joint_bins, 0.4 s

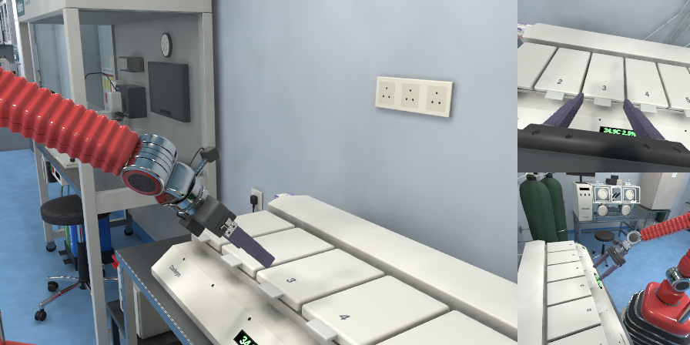R joints -21 -9 127 40 26 -55, 482 247 141, 50 49 -71, 71 -71 0, 95. Camera 691 -587 526, -22 94 -26, 97 23 0

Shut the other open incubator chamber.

128 127 128 127 129 128 189
